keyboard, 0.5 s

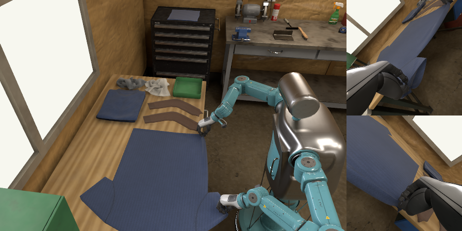R 192 1123 1171, 0 100 0, -99 0 13, 0, tips 16 44 122, 22 56 125, 4 53 124. L 251 1112 656, 0 100 0, 93 0 -37, 0, tips 15 -47 121, 23 -56 124, 3 -55 124. Base. Camera 1979, 0 64 77, 100 -1 0

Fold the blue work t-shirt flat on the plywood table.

R> a9 r15 w1 L> a29 r52 w5
